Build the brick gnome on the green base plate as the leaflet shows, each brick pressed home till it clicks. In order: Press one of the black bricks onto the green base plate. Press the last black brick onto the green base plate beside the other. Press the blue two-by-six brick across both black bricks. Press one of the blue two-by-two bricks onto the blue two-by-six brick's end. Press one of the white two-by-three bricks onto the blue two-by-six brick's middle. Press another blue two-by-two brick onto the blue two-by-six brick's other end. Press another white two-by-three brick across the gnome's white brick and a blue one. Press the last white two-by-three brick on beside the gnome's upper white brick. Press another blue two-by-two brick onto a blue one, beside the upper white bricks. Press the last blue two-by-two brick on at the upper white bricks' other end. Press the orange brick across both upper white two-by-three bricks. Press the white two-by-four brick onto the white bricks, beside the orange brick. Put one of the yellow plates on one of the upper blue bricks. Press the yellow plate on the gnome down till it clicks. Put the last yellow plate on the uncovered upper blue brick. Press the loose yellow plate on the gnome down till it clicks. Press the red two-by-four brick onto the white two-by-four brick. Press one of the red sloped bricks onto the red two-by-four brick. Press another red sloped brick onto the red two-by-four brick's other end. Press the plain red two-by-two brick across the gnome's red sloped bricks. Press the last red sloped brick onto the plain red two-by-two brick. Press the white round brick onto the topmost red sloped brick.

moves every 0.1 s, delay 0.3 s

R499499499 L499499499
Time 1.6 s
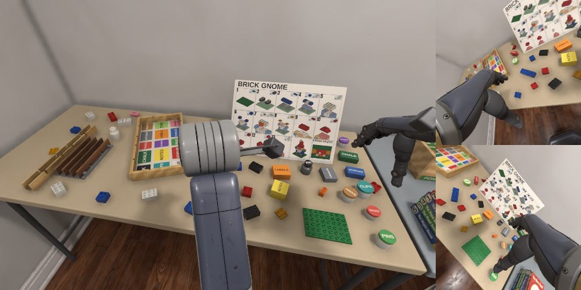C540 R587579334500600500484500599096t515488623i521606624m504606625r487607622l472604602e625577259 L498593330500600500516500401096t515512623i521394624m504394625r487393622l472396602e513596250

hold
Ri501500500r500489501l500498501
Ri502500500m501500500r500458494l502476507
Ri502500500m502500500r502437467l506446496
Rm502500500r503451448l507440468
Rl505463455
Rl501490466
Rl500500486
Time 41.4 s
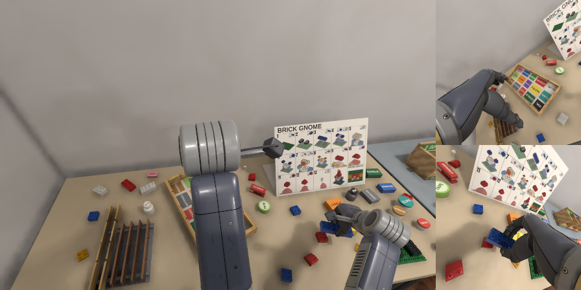C540 R604665341499600500524500597027t515525624i524567626m507568625r490543556l478542551e554636256 L498593329500600500516500401096t515512623i521394624m504394625r487393622l472396602e513596250

R550502493501489500500
R550502492500489500500
R550503492500490499500
R549504492500491499500
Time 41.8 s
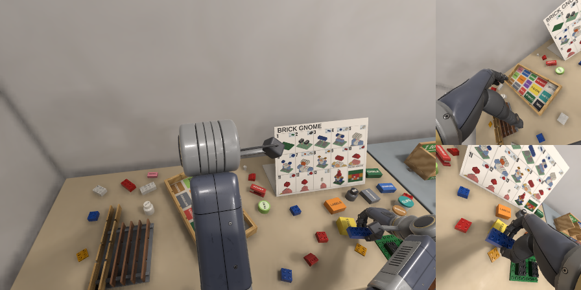C540 R626667339499600500507500600027t515525624i524567626m507568625r490543556l478542551e565633267 L498593329500600500516500401096t515512623i521394624m504394625r487393622l472396602e513596250

R545505493500492499500
R538507494500493499500
R527509495
R516510497500498500500
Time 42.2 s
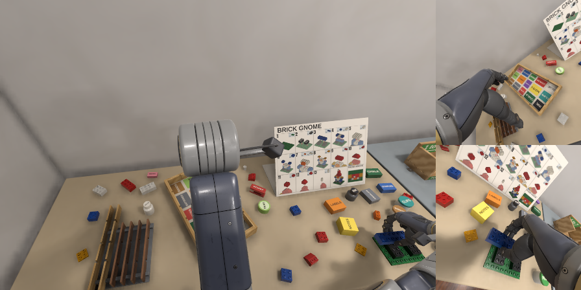C540 R648669336499600500492500600027t515525624i524567626m507568625r490543556l478542551e583624276 L498593329500600500516500401096t515512623i521394624m504394625r487393622l472396602e512596250

R507509498
R501506499
R499503499
hold
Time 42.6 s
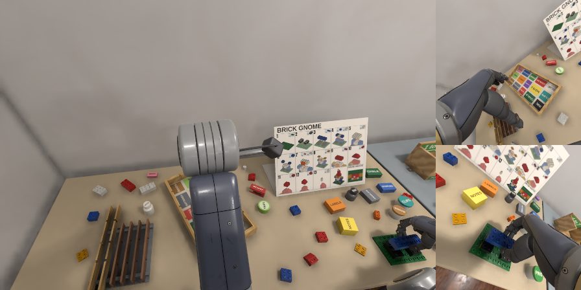C540 R659673335499600500486500599027t515525624i524567626m507568625r490543556l478542551e596614278 L498593329500600500516500401096t515512623i521394624m504394625r487393622l472396602e512596250

Rt503517496i498490497
hold
hold
R499500499501502500500
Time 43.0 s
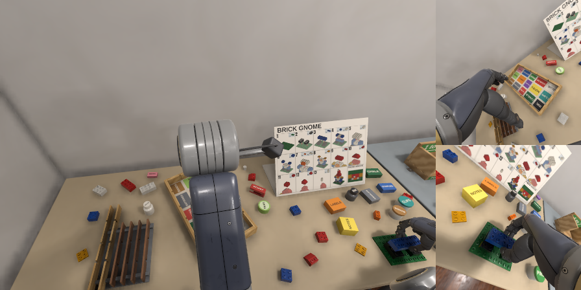C540 R659675335499600500486500599027t515525624i524567626m507568625r490543556l478542551e598613278 L498593329500600500516500401096t515512623i521394624m504394625r487393622l472396602e512596250

R499501499501504500500
R499501499
R499502499
R499503499
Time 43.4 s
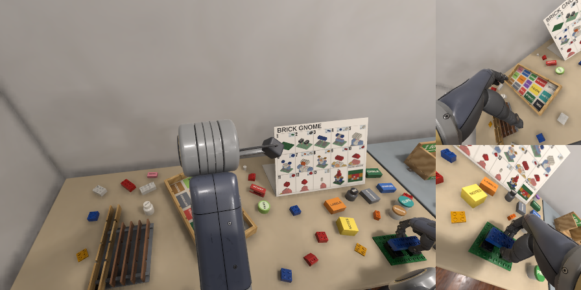C540 R659675335499600501488499599027t516525624i523566626m506567625r490543556l478542551e597614278 L498593329500600500516500401096t515512623i521394624m504394625r487393622l472396602e512596250

R498503498
hold
R498502498499500501500
hold
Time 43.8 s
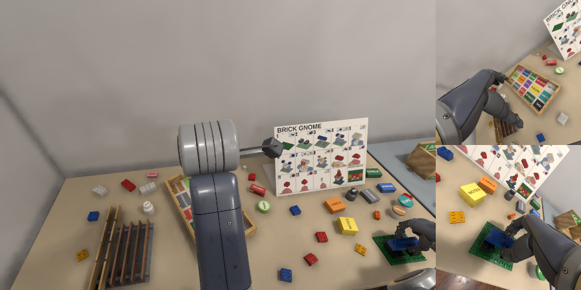C540 R659676335499600501490499599027t516525624i523566626m506567625r490543556l478542551e597614278 L498593329500600500516500401096t515512623i521394624m504394625r487393622l472396602e512596250

hold
R498499499500500500500
R499497499
R499497499500498500500
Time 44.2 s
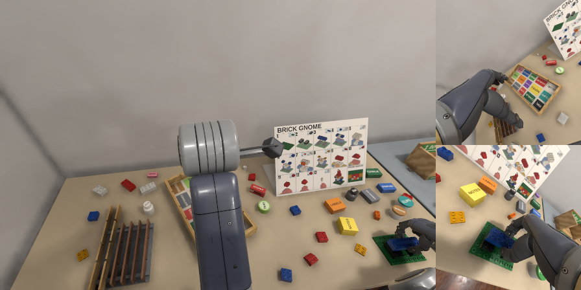C540 R659676335499600500490500600027t516525624i523566626m506567625r490543556l478542551e597614278 L498593329500600500516500401096t515512623i521394624m504394625r487393622l472396602e512596250

R499497499500497500500
R499499498500498500500t501517495i499491497
R499500498
R499501499
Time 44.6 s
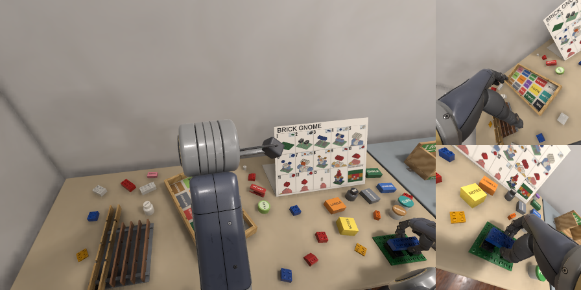C540 R659676335499600500488500599027t516525624i523566626m506567625r490543556l478542551e597614278 L498593329500600500516500401096t515512623i521394624m504394625r487393622l472396602e512596250

R498502499
hold
hold
hold
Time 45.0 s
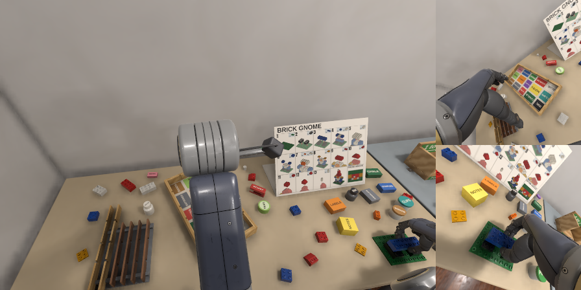C540 R659676335499600500487500599027t516525624i523566625m506567625r490543556l478542551e598613278 L498593329500600500516500401096t515512623i521394624m504394625r487393622l472396602e512596250

R499499499
R499497499500499500500
R499497499
hold
R499499499
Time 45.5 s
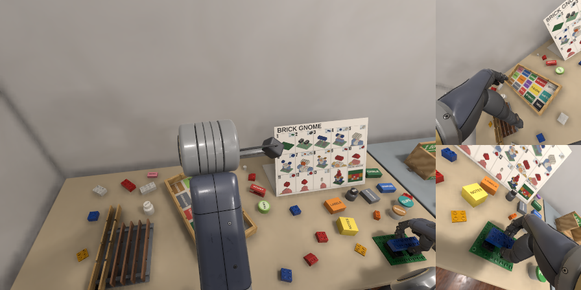C540 R659676335499600500487500599027t515525624i523566625m506567625r490543556l478542551e598613278 L498593329500600500516500401096t515512623i521394624m504394625r487393622l472396602e512596250

hold
R499501499
R498502499t500517496i500491498
hold
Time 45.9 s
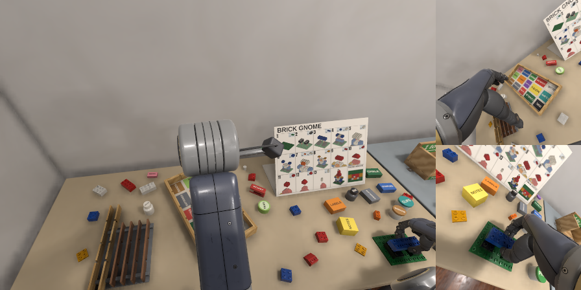C540 R659676335499600500486500599027t515525624i523566625m506567625r490543556l478542551e598613278 L498593329500600500516500401096t515512623i521394624m504394625r487393622l472396602e512596250

hold
hold
R498504499t501527491i498486496m499489495r500500501l500500501
R498506498t503538484i497481493m499483492
R497508498499499501500t503539483i497481493
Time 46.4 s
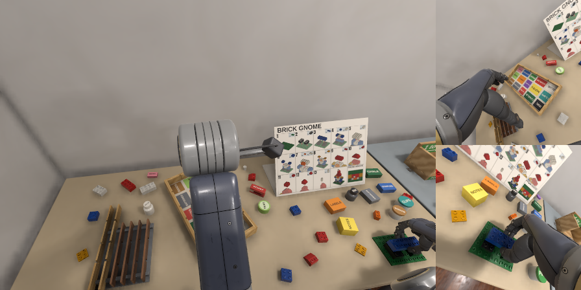C540 R659676335499600500487499599027t515525624i524566625m506567625r490543556l478542551e598613278 L498593329500600500516500401096t515512623i521394624m504394625r487393622l472396602e512596250

R496511498i497480493m499483493r500500499
R495515497t504539483l501500499
R494519496498499501500
R493520496
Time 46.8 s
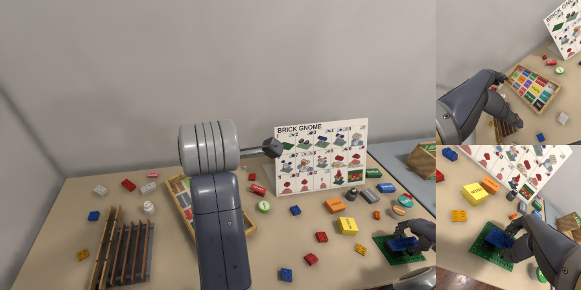C540 R660677335499600500486500599025t515526624i524566625m506566624r490543557l478542552e599612279 L498593330500600500516500401096t515512623i521394624m504394625r487393622l472396602e513596251

hold
hold
R497508497499499501500t502521494i498489497m500491497
R499500499500500501500t500501500i500499500m500499500
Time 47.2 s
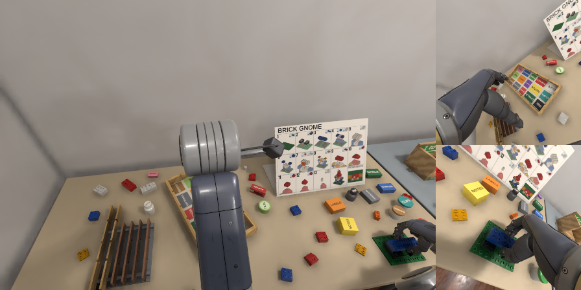C540 R660678336499600500486500599025t515526624i524566625m505566624r490543556l478542551e601612279 L498593330500600500516500401096t515512623i521394624m504394625r487393622l472396602e513596251

R499499499500500500500t500499500i500501500m500501500
R499500499t500498500i500503500m500503500
Rt500498499i500504500m500504500
R498497498t500493500i500508500m500508501r500499502l500499501
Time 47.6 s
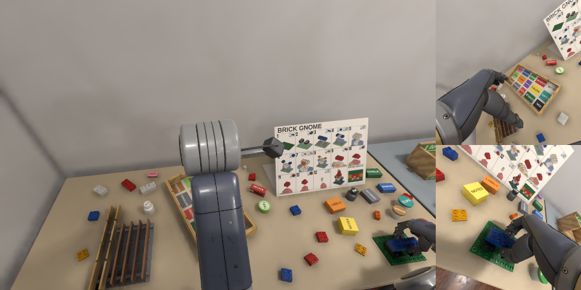C540 R659677335498600500486500599028t515524624i524566625m505567624r490543556l478542551e599612279 L498593330500600500516500401096t515512623i521394624m504394625r487393622l472396602e513596250

R498488499t500492500i500509500m500509501r500497503l500499503
R497479499m501506501r500498506l501497504
R492478498500499500500t500498500r500499504l501499506
R483482496500497500500l500500504
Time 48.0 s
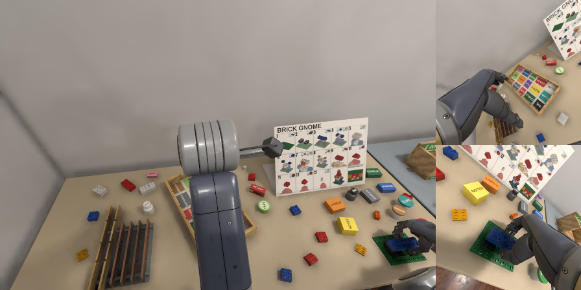C540 R659677335499600500486500599040t515519624i524573625m505573624r490542557l478541551e598613278 L498593329500600500516500401096t515512623i521394624m504394625r487393622l472396602e512596250

R469488493500495500500r500500502l500499503
R457491490500492501500r500500502l500500502
R449495489500490501500r500500502
R446497489500489500500r500500502l500500501
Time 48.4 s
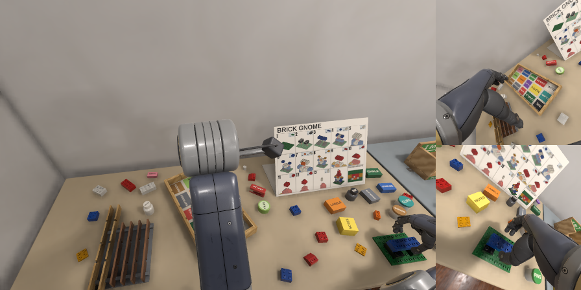C540 R654669334499600500483500599048t515515624i524578625m506578625r490540562l478539557e594617278 L498593329500600500516500401096t515512623i521394624m504394625r487393622l472396602e512596250

R446499488500487500500r500500502
R446500488500486501500r500500502
R446501488500486501500
R446501489500486501500
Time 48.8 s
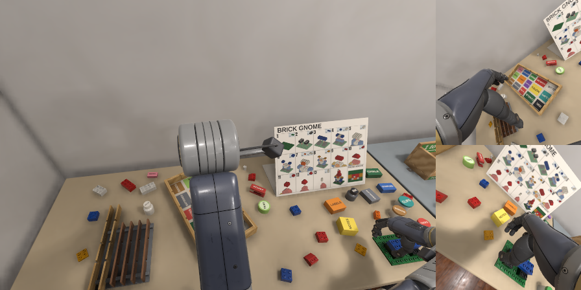C540 R632667329500600500469500595048t515515624i524578625m506578625r490540564l478539559e580627272 L498593329500600500516500401096t515512623i521394624m504394625r487393622l472396602e512596250

R446500489500486501500
R447500488500485500500
R447500488500484500500
R446501489500484501500
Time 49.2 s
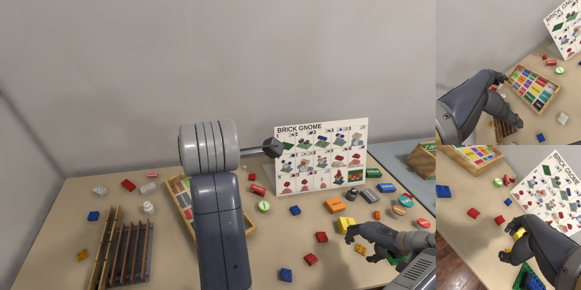C540 R609667324499600500449500586048t515515624i524578625m506578625r490540566l478539559e566633264 L498593329500600500516500401096t515512623i521394624m504394625r487393622l472396602e513596250

R447501489500484501500
R447500488500484500500
R447500488500484500500
R447500488500483501500
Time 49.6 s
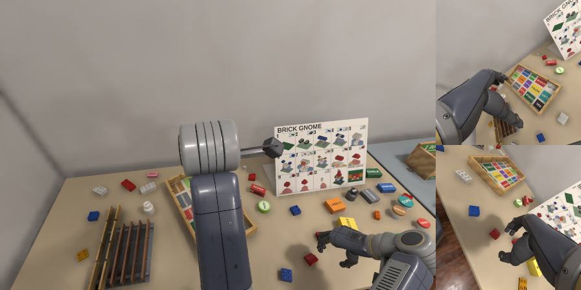C540 R586668319500600500430500572048t515515624i524578625m506578625r490540566l478539559e555636255 L498593329500600500516500401096t515512623i521394624m504394625r487393622l472396602e513596250

R447500489500483501500
R446500489500484500500
R446500488501484500500
R447500488501484501500
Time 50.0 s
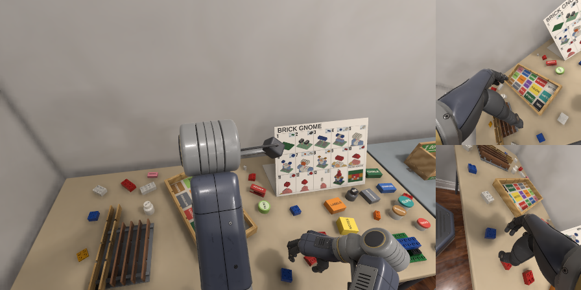C540 R563668314500600500415500552048t515515624i524578625m506578625r490540566l478539559e548636245 L498593330500600500516500401096t515512623i521394624m504394625r487393622l472396602e513596251

R447501488500485501500
R447501489500485500500
R447500489500485500500
R447500488500486500500
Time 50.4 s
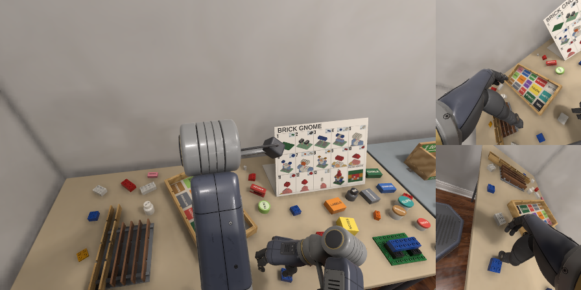C540 R540668310500600500405500530048t515515624i524578625m506578625r490540566l478539559e545634236 L498593330500600500516500401096t515512623i521394624m504394625r487393622l472396602e513596251

R447500488500487501500
R447500488501487501500
R447501489501488501500
R447501489500489500500
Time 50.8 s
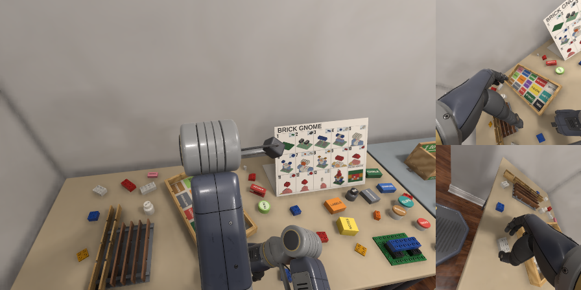C540 R517669305501600500400501508048t515515624i524578625m506578625r490540566l478539559e548634233 L498593330500600500516500401096t515512623i521394624m504394625r487393622l472396602e513596251

R450503489500490500500
R455505490500491501500
R465507492500494501500
R475508495500496501500
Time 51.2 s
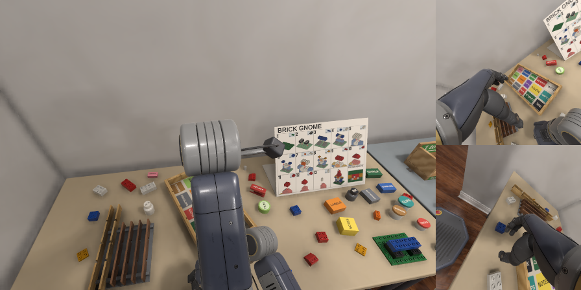C540 R494669300501600500401501490048t515515624i524578625m506578625r490540566l478539559e553635239 L498593330500600500516500401096t515512623i521394624m504394625r487393622l472396602e513596251

R487509497
R495509499
R499506500
hold
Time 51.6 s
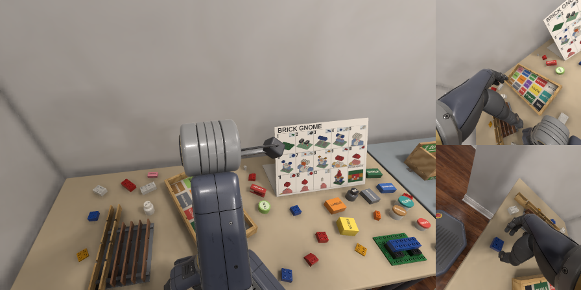C540 R480672297500600500402500481048t515515624i524578625m506578625r490540566l478539559e555636249 L498593330500600500516500401096t515512623i521394624m504394625r487393622l472396602e513596250

hold
hold
hold
hold
R501509498
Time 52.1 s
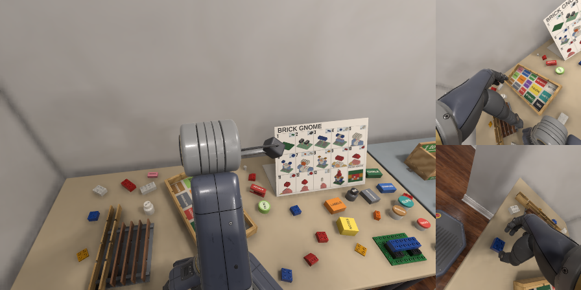C540 R480675297500600500402500481048t515515624i524578625m506578625r490540566l478539559e555636249 L498593330500600500516500401096t515512623i521394624m504394625r487393622l472396602e513596250

R503518498
R503520498
R501517499501500499500
R499510499
R499503499
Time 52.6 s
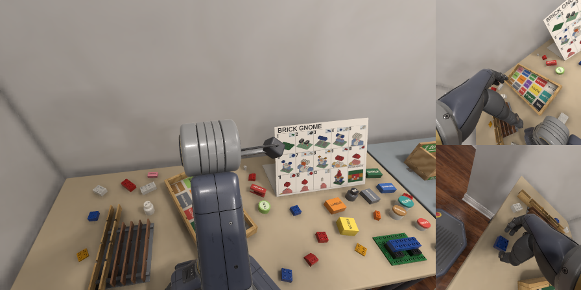C540 R481680296500600500402500481048t515515624i524578625m506578625r490540566l478539559e555636248 L498593330500600500516500401096t515512623i521394624m504394625r487393622l472396602e513596250

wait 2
Rt500505500i499495500m500495500
hold
Ri500495500m500495500
Rt500504500i500495500m500495500
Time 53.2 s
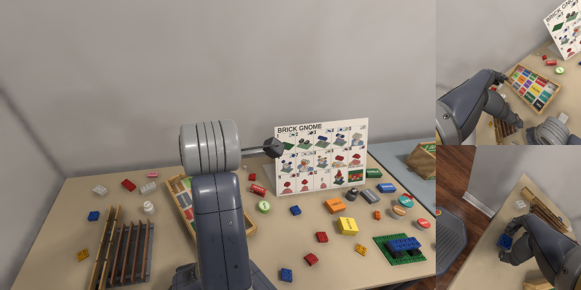C540 R481683296500600501402501481048t515515624i524578625m506578625r490540566l478539559e555636247 L498593330500600500516500401096t515512623i521394624m504394625r487393622l472396602e513596250

Ri500495500m500495500
Rt500504500i500495500m500495500
Rt500504500i500495500m500495500
Rt500504500i500495500m500495500
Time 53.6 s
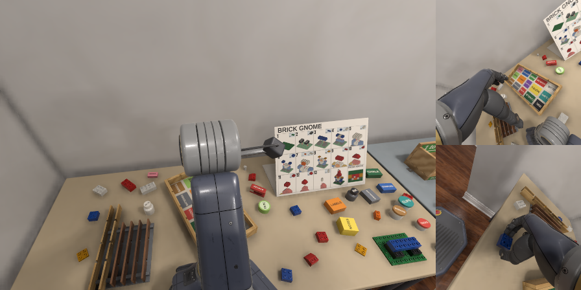C540 R481683296500600500402501481036t515520624i524572625m506571625r490540566l478539559e555636247 L498593330500600500516500401096t515512623i521394624m504394625r487393622l472396602e513596250

Rt500502500i500499500m500499500
Rt501509498i499497499m500497498r500500498l501501499
Rt501516496i499494498m499494497r500500497l501501497
Rt501518496i499492498m499493497
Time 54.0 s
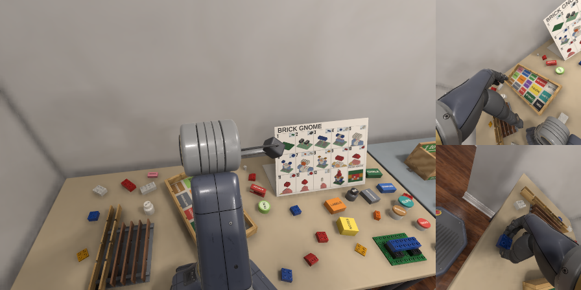C540 R481683296500600500402500481029t515522625i524566626m506566626r490540566l478539559e555636247 L498593330500600500516500401096t515512623i521394624m504394625r487393622l472396602e513596250

Ri499491497m500491497r500500497l501500498
Rt501517496m500491497r500500497l500500498
Rl500500498
Rr500500497l500500498
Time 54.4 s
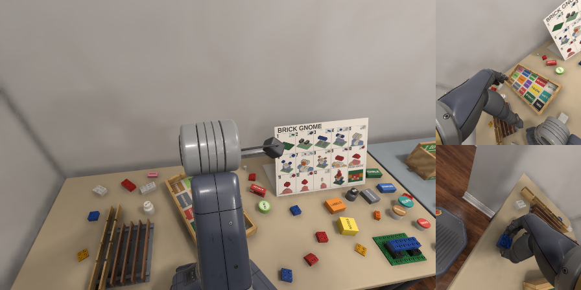C540 R481683296500600500402501481027t515525624i523567625m506566625r490540563l479540556e555636247 L498593330500600500516500401096t515512623i521394624m504394625r487393622l472396602e513596250

hold
Rr500501497l500501498
R500493499
R501481499500501500500
R505472500500503500500r499501499l500501499
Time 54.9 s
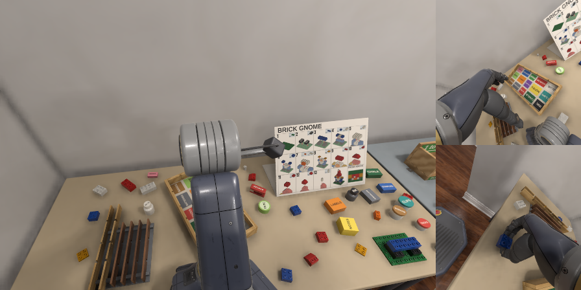C540 R481683296500600500402501481027t515524624i523566625m506566625r491540559l479540554e555636247 L498593330500600500516500401096t515512623i521394624m504394625r487393622l472396602e513596250

R512468502500505500500
R521469504500506500500
R530474505500508500500r500501499l500501499
R539481507500510500500
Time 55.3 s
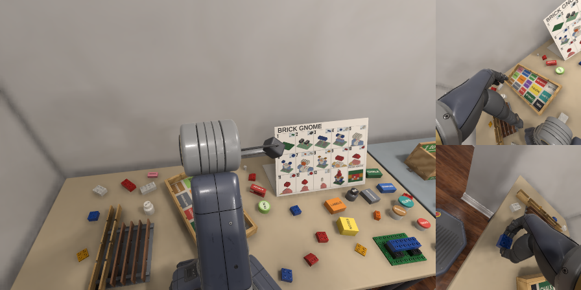C540 R483675297500600500401500484027t515524624i523566625m506566625r490542557l478541552e555636246 L498593330500600500516500401096t515512623i521394624m504394625r487393622l472396602e513596250

R546487509500511500500e487496477
R551492510499512499500
R553496510500513499500
R553499510500514499500
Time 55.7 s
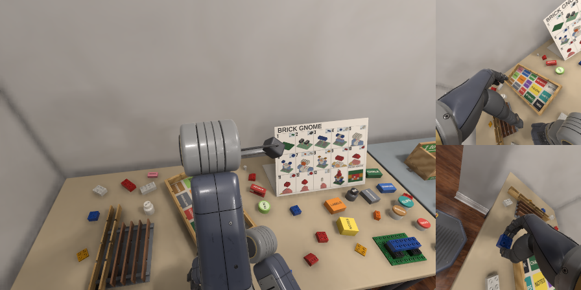C540 R497664300500600501400500498027t515524624i523566625m506566625r490542556l478542551e554635239 L498593330500600500516500401096t515512623i521394624m504394625r487393622l472396602e513596250

R554500510500515499500
R554500511500515500500
R554500511500515500500
R554500510500516499500
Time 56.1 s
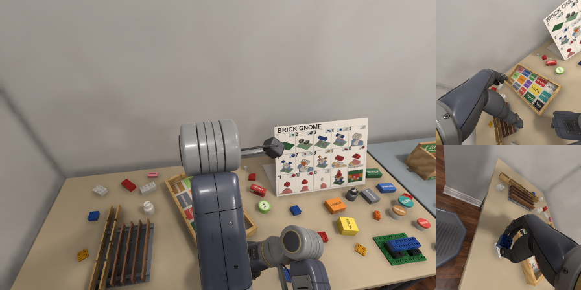C540 R521663305500600500402500518027t515524624i523566625m506566625r490542556l478542551e547633231 L498593330500600500516500401096t515512623i521394624m504394625r487393622l472396602e513596251

R553500510500516499500
R553500510500516499500
R554500510500517499500
R554499511500517499500
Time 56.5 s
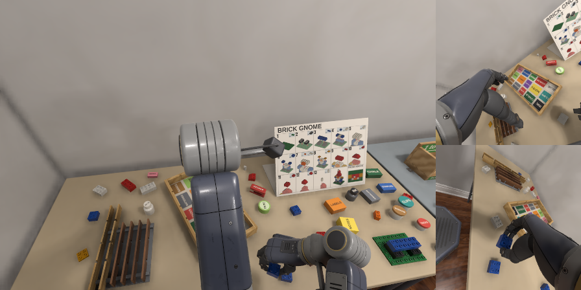C540 R544663310500600500409500541027t515524624i523566625m506566625r490542556l478542551e544634234 L498593330500600500516500401096t515512623i521394624m504394625r487393622l472396602e513596250

R553499510500517500500
R553499510500517500500
R553499510500517499500
R553499510500516499500
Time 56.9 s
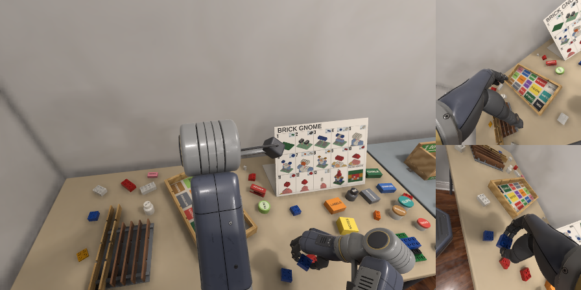C540 R568663315500600500422500563027t515524624i523566625m506566625r490542556l478542551e547636244 L498593330500600500516500401096t515512623i521394624m504394625r487393622l472396602e513596250

R553499510500516499500
R553499510500515499500
R553499510500515499500e528495520
R554499510500515499500
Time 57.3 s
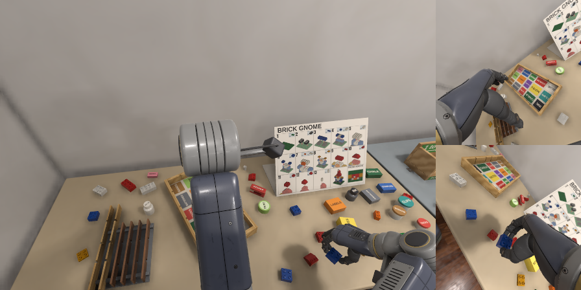C540 R592663320500600500440500580027t515524624i523566625m506566625r490542556l478542551e554636254 L498593330500600500516500401096t515512623i521394624m504394625r487393622l472396602e513596250

R554499510500514499500
R553499510500513499500
R553500510500513499500
R551501510501512499500
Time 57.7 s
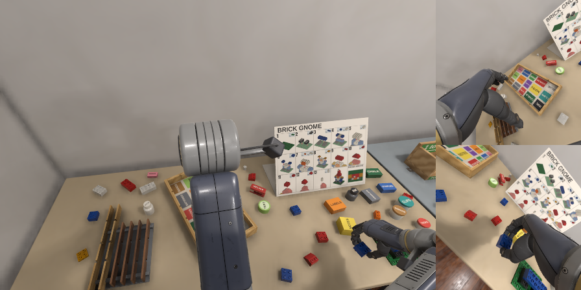C540 R616663325500600500460500592027t515524624i523566625m506566625r490542556l478542551e566633264 L498593329500600500516500401096t515512623i521394624m504394625r487393622l472396602e513596250

R549503509501510499500
R542506507500508499500
R531508506500506499500
R518510503500504499500
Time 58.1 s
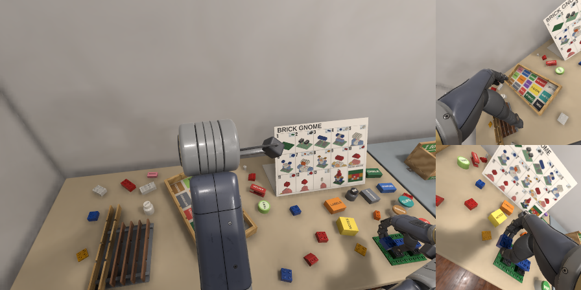C540 R639664330500600500477500597027t515524624i523566625m506566625r490542556l478542551e579627272 L498593329500600500516500401096t515512623i521394624m504394625r487393622l472396602e512596250

R507510501
R501507500
R499503499
hold
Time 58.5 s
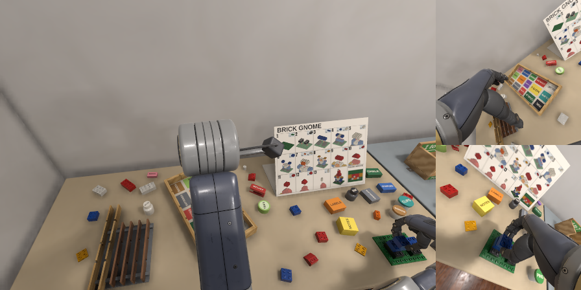C540 R651668333500600499485501599027t515524624i523566625m506566625r490542556l478542551e589621276 L498593329500600500516500401096t515512623i521394624m504394625r487393622l472396602e512596250

hold
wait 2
R499500502500499500500
R500501504
R500501503500499499500
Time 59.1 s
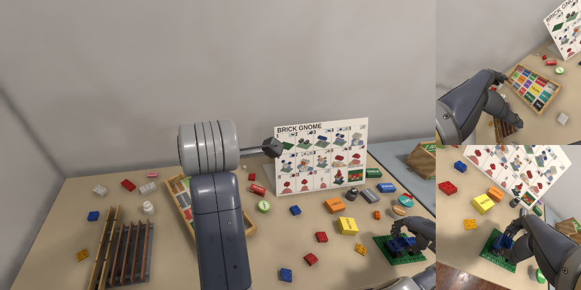C540 R651670333500600499485501599027t515524624i523566625m506566625r490542556l478542551e589621276 L498593329500600500516500401096t515512623i521394624m504394625r487393622l472396602e512596250

R499501501
R499502499
R498502498
R499501498
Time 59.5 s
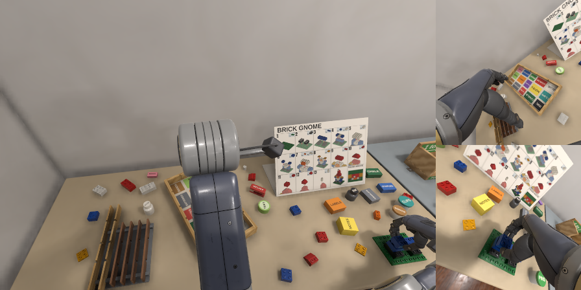C540 R651671334501600499484501599027t515524624i523566625m506566625r490542556l478542551e590620277 L498593329500600500516500401096t515512623i521394624m504394625r487393622l472396602e512596250

hold
R499501499499500501500
hold
hold
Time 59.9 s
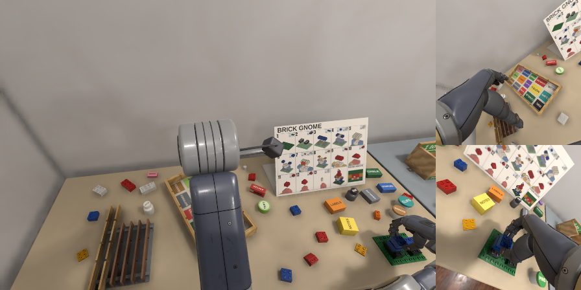C540 R651671334501600499484501599027t515524624i523566625m506566625r490542556l478542551e590620277 L498593329500600500516500401096t515512623i521394624m504394625r487393622l472396602e513596250

R499499499
R499497499
R499497499501500500500
R500498499501501499500
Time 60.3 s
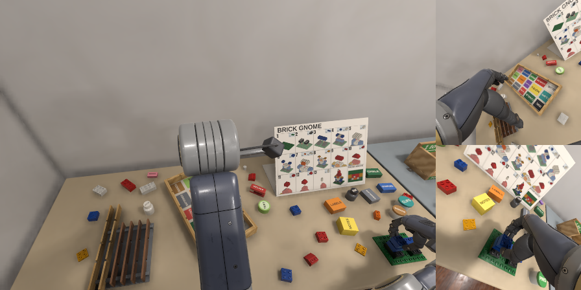C540 R651671334501600498484502599027t515524624i523566625m506566625r490542556l478542551e590620277 L498593329500600500516500401096t515512623i521394624m504394625r487393622l472396602e513596251

hold
R499500499500500500500
R499502498
R499502498t502518495i499492498
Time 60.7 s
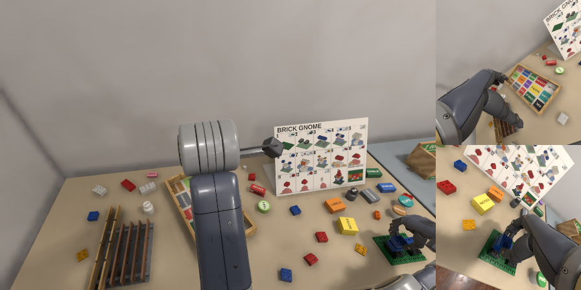C540 R651671334501600499484501599027t515524624i523566625m506566625r490542556l478542551e589620277 L498593329500600500516500401096t515512623i521394624m504394625r487393622l472396602e512596250

hold
hold
hold
R499499499
